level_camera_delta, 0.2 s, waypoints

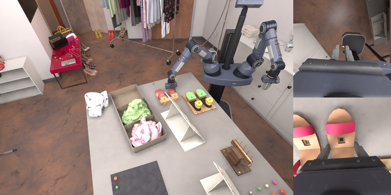R 168 1221 1263, 1 100 0, 95 -1 30, 77. L 935 1036 1065, 0 100 0, -98 0 22, 18. Base. Camera 1241, -5 71 70, 100 7 0

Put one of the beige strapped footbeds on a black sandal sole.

R500466499500500500490 L500500500500500500482 B500500500
